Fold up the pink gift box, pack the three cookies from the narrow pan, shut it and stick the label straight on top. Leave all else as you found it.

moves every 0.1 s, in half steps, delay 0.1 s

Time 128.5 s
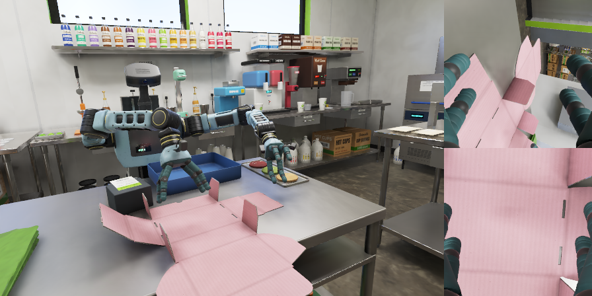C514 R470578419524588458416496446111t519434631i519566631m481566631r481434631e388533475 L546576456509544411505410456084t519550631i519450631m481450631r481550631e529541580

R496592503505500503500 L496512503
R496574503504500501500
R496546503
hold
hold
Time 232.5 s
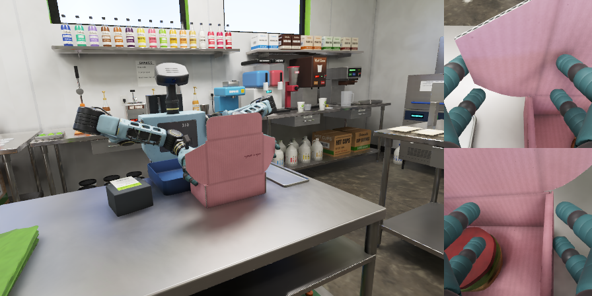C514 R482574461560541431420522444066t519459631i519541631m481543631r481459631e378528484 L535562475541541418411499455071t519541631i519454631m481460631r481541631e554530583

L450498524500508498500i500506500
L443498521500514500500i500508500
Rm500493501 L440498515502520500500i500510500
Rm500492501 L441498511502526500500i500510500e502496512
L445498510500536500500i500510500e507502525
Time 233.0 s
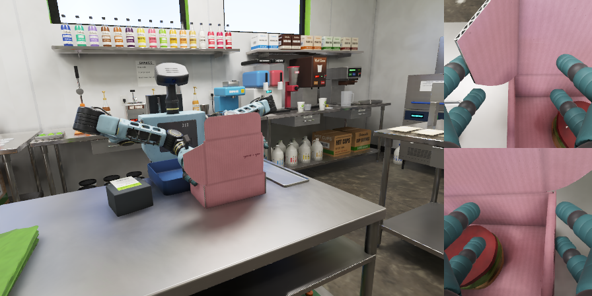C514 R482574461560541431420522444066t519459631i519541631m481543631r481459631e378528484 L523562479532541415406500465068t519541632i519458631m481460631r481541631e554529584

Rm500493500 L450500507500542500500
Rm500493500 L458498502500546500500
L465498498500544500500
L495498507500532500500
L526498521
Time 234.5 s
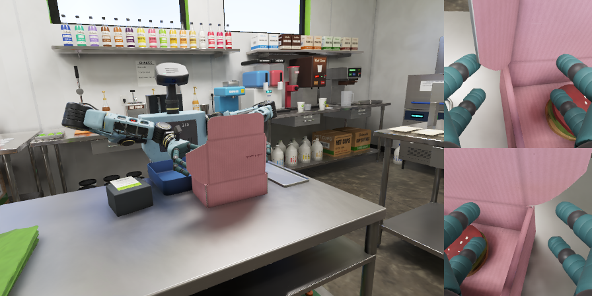C514 R472565458565540435427509433066t519459631i519541631m481539631r481459631e362524489 L528569482515540410405482476066t519541632i519460631m481460631r481541631e558538597

R465482445 L475544495
R482490469493492507500
R495496493
R498496502498500500500
L498498502
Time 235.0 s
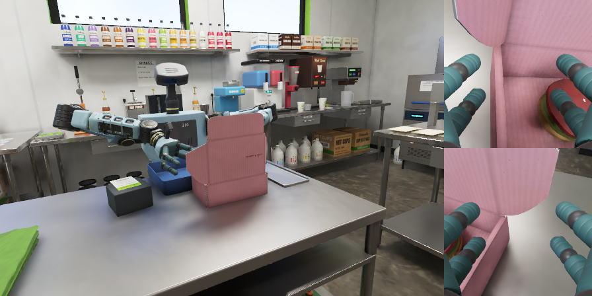C514 R468562451567541438432500427066t519459631i519541631m481540631r481459631e356525492 L525575482517541410407478472066t519541632i519459631m481460631r481541631e558540593

hold
hold
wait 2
L501498504
hold
hold
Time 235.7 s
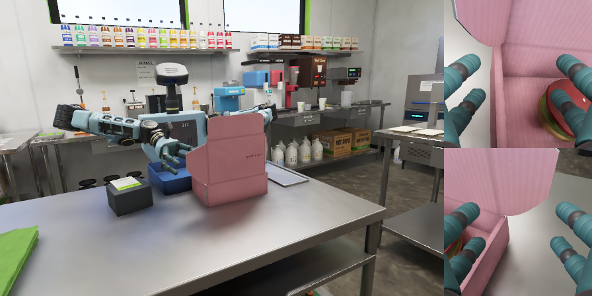C514 R467562451567540438432500427066t519459631i519541631m481540631r481459631e356525491 L525574482517541410407478472066t519541632i519459631m481460631r481541631e558540593

hold
R517500472500502500500 L494500491500504500500
R533500449500504500500 L490500481500508500500
R538500444e552492482 L492500481
R537500458500500500500e542490488
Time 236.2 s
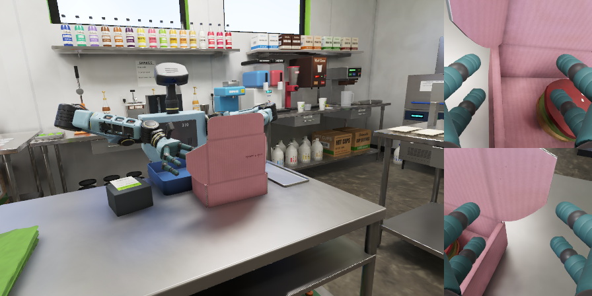C514 R471562446566541437431500428066t519459631i519541631m481540631r481459631e361524489 L524575480515541410406478474066t519541632i519459631m481460631r481541631e558539592

R533500482
R535498500500502500500
R527498513500514500500
R517498517500528500500
R508498521500538500500
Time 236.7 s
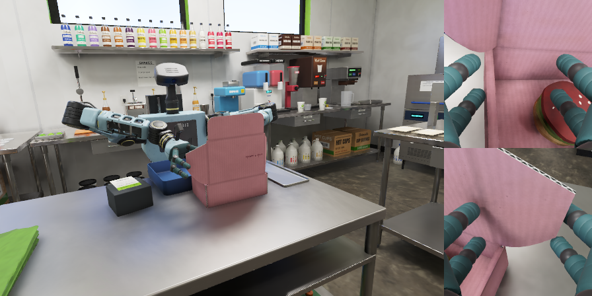C514 R478563443563541434428500431066t519459631i519541631m481540631r481459631e370522487 L524575479514541410406478475066t519541632i519459631m481459631r481541631e558539591

R504498522498542500500i500499500
R502498522498540500500i500498500
R502498520498536500500e562480505
R501498518500532500500i500497500e560482507
R504496520500528500500 Lm500500501
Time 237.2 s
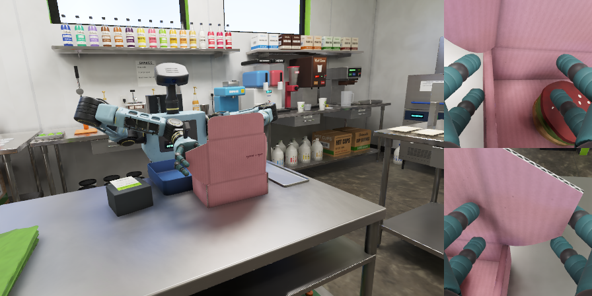C514 R478563446543541419412500453068t519459631i519543631m481540631r481459631e382519488 L524575479514541410406478475066t519541632i519459631m481458631r481541631e558540591

R506496529500516500500i500496500
R508498543500502500500 Lm500501501
R512498553498492500500i500495500
R519498556500484500500 Lm500504500
R524498554500478500500i500493500 Lm500506500
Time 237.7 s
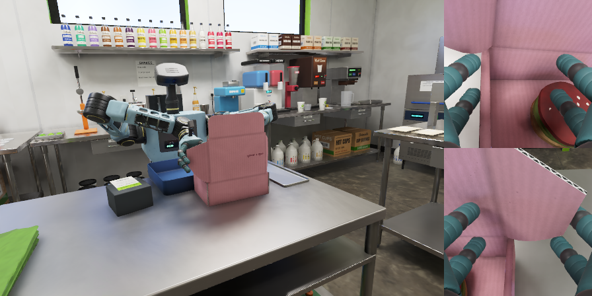C514 R480562454538541417409500459069t519459631i519544631m481540631r481459631e387517489 L524574479514541410406478475066t519541632i519459631m481455631r481541631e558539592

R526498552500474500500i500492500 Lm500507500
R525498546500466500500 Lm500508500
R524498542500460500500i500494500
R527500534500454500500e464508495 Lm500508500
R523500524500454500500e462510495
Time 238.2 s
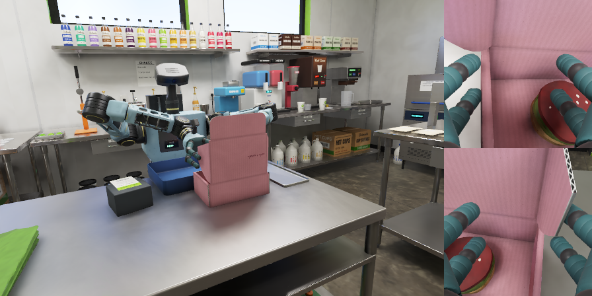C514 R486562464556541428421500439066t519459631i519541631m481540631r481459631e383517488 L524575479514541410406478475066t519541632i519459631m481457631r481541631e558539592

R496498509500468500500e451510497 Lm500508500
R464498493e439514499
R446498472500498500500e437514502 Lm500508499
R445500455500506500500e448512504
R457500447500508500500i500498500
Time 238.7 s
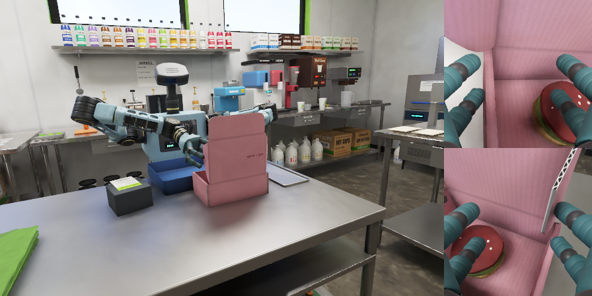C514 R483562463567541438432500427063t519459631i519538631m481540631r481459631e372520488 L524575479514541410406478475066t519541632i519459631m481461631r481541631e558539592

R467500453500508498500i500499500 L501494504m500504500
R463494485503508493500i500501500 L512474522501498506500m500502500
R451488519506510489500i500503500 L527452544504494511500
R441482546510512486500 L542448570508488519500m500498500
R445480555511514484500i500503500 L552456582511484524500m500496500
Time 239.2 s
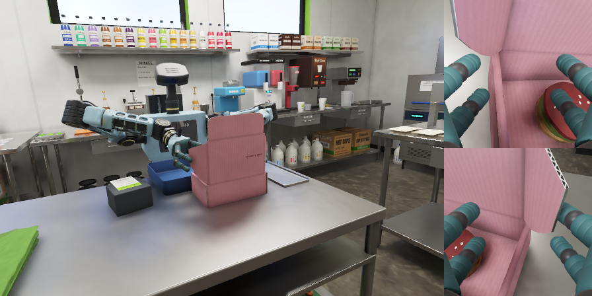C514 R474561459565539435428505431064t519459631i519539631m481540631r481459631e363523490 L527570483514543411407474473066t519541632i519459631m481464631r481541631e559539600

R472476548514516477500e483498507 L561468574512482530500
R503474536517520470500 L563472555515480534500m500497500
R526472528520522468500 L566472534515478538500
R535472524522524465500 L563470523515478538500
R535468522522524465500 L560470515515478538500
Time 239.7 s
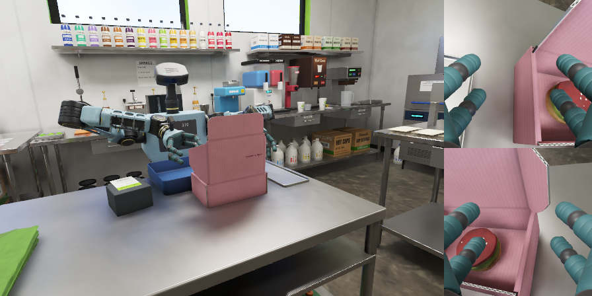C514 R471556467563535430422526443066t519459631i519541631m481540631r481459631e365522489 L540563496515554417420457457066t519541632i519459631m481460631r481541631e558542613

R534466518520522466500 L557470510515478536500
R532460510520522466500 L546472497515478538500
R533456502520524466500e550486497 L535474483515478536500e499464464
R534452498520524464500e549484501 L524478467515478536500
R534450496520524464500 L517480458515478536500
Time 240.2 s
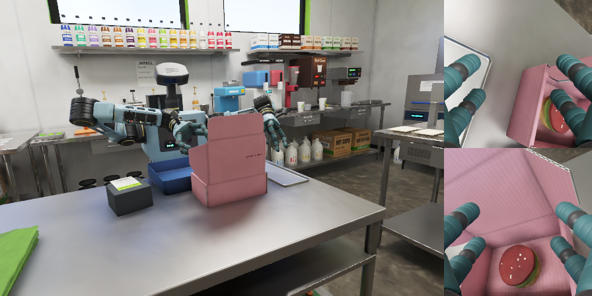C514 R479548469558531425424554463066t519459631i519541631m481540631r481459631e376519488 L551558495510567426443444441066t519541632i519459631m481460631r481541631e558537608

R534450496520522464500 L511482451515478536500
R533450494520522466500 L507482450515478536500
R533450494520522466500 L506480448513478536500
R533452494520524466500 L504480444513476536500
R534454496520524464500 L491472430511476537500
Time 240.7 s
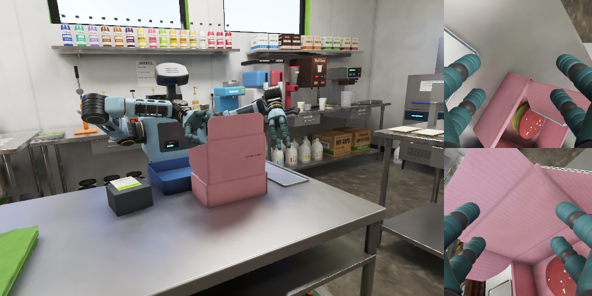C514 R487537468553529420437576486066t519459631i519541631m481540631r481459631e386517488 L554555485502577436470439426066t519541632i519459631m481460631r481541631e556530593

R535458493520524464500 L475468421506478533500
R537468493520522464500 L474474440502486522500
R540476495520522464500 L482484467500492510500
R542484496520522466500
R546488497520522466500
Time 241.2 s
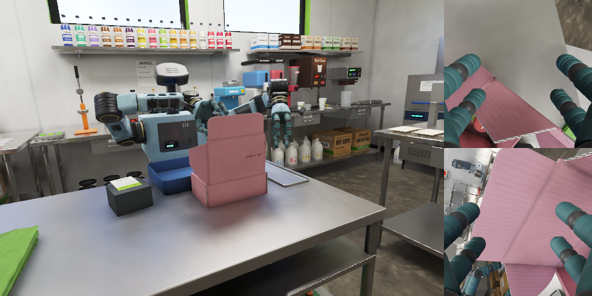C514 R495530466546529416458591508066t519459631i519541631m481540631r481459631e399517490 L551550473495579439490439421066t519541632i519459631m481460631r481541631e552526580

R546492495520522466500e562506515
R545494491520522466500
R543496478515518471500
R538500466512514477500
R525502469
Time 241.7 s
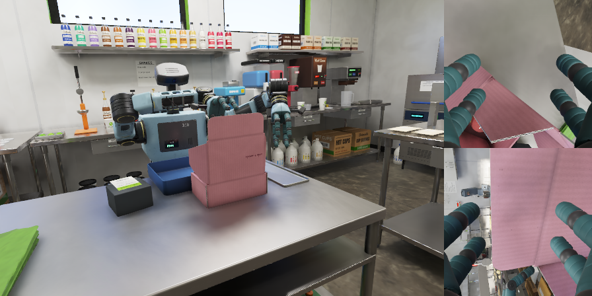C514 R506529463539531413483595526066t519459631i519541631m481540631r481459631e411520493 L551550473495579439491439421066t519541632i519459631m481460631r481541631e552526580

hold
R499500494
hold
hold
hold
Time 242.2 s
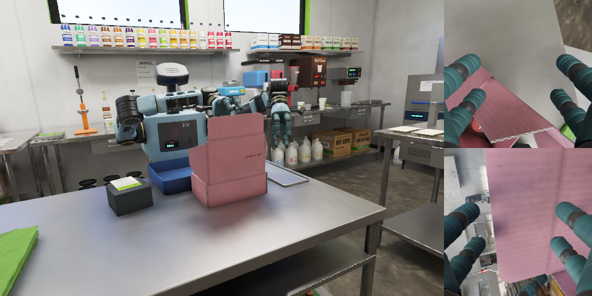C514 R508529460538531413487595528066t519459631i519541631m481540631r481459631e412521493 L551550473495579439491439421066t519541632i519459631m481460631r481541631e552526581

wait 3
R496498501
hold
hold
R502502487500498500500t500498500i500502500m500503500r500498500
R508508476502496500500
R508518478
R504524489500498500500
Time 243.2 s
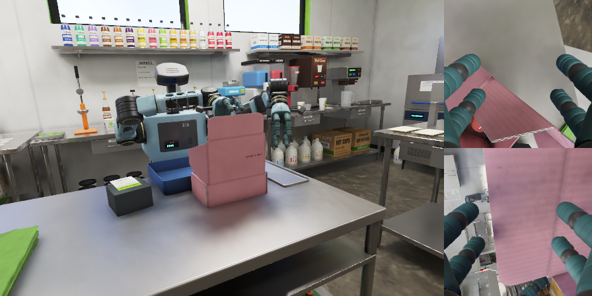C514 R509530457539532414487595529068t519457631i519542631m481542631r481458631e412522492 L551550473495579439491439421066t519541632i519459631m481460631r481541631e552526581

R498524498495500497500
R495518505489500494500
R492514512482500491500
R491510516475500488500
R489508518473500487500
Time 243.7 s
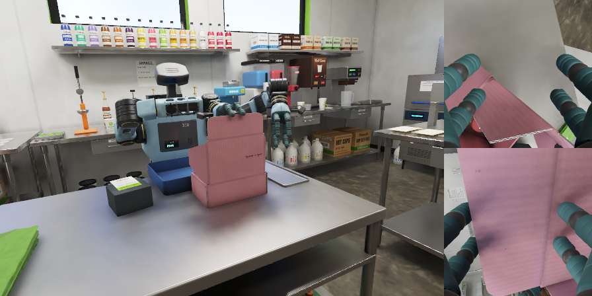C514 R509534457540524412490597522070t519456631i519542631m481543631r481455631e412524491 L551550473495579439491439421066t519541632i519459631m481460631r481541631e552526581

R489508518471500487500t500502500
R489508518471500487500t500503500r500503500e499492504
R489508518471500487500e502480512
R490508520473500487500i500495500m500495500r500506500e508472519
R490510520473500487500t500507500i500490500m500489500r500511500e512472522
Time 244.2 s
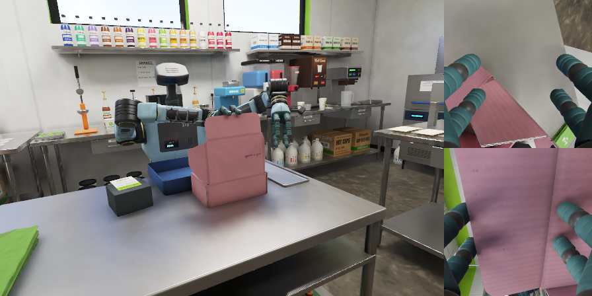C514 R507535461542501409500600501071t519455631i519543631m481543631r481454631e412521492 L551550473495579439491439421066t519541632i519459631m481460631r481541631e552526580

R489510518473500487500t500509500i500487500m500487500r500514500e517474523
R490510514473500489500t500507500i500492500m500493500r500511500e521476527
R492512512473500489500i500497500m500499500r500508500e526480528
R492514510478500490500t500503500i500502500r500506500e526480530 L498500498
R488524521496498499500t500502500i500504500m500503500r500504500e511474526
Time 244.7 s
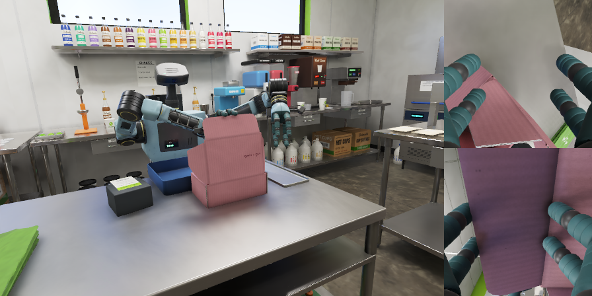C514 R506536464541480411509598482061t519457631i519534631m481533631r481457631e416516497 L551550473495579439491439421066t519541632i519459631m481460631r481541631e552526580

R482534532518494509500i500505500m500503500r500503500e494466522
R475542541534494516500t500503500i500503500m500504500r500504500e476470511
R476546543538492519500e469480500
R480548532539494521500t500505500i500501500r500507500
R486546521536496520500
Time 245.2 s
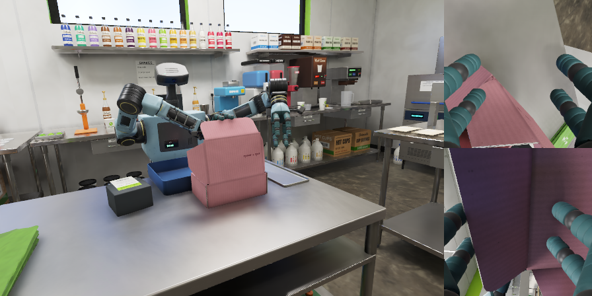C514 R502543472546496411502600496068t519453630i519538631m481537631r481453631e412511499 L551550473495579439491439421066t519541632i519459631m481460631r481541631e551526580

R490542514534500518500m500501500
R492542512534500518500t500503501i500501500r500504501
R496548503536500520500m500501500
R502556491538500519500i500501500
R508556476534500518500m500501500
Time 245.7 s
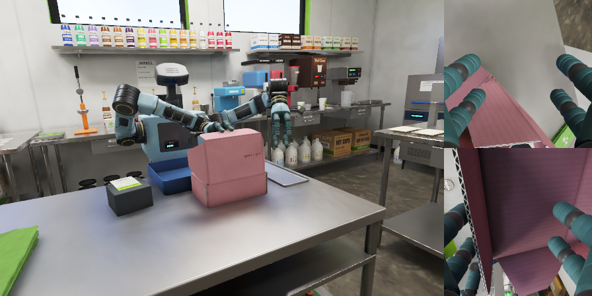C514 R501553474545524414489597521068t519454631i519539631m481538631r481454631e409513496 L551550473495579439490439421066t519541632i519459631m481460631r481541631e552526580

R507548472527500515500
R480516500518500509500
R444482529511498506500i500503500m500503500
R413460537509492506500
R394452520512486512500i500500501m500500501
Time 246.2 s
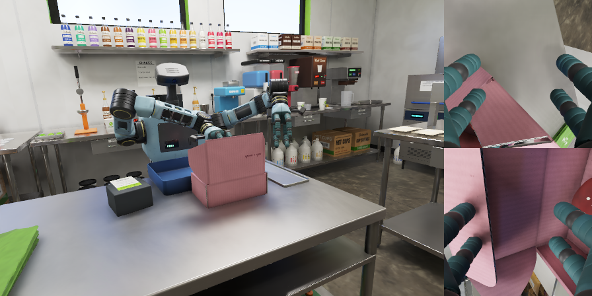C514 R497558474543541420480591536068t519455631i519540631m481540631r481456631e402513494 L551550473495579439491439421066t519541632i519459631m481460631r481541631e552526580

R385452497519480517500i500499500m500499500
R380454480522476520500t500501500i500502500m500502500r500500499
R379454472524474520500r500499500
R382456467524474520500
R398462456522474520500
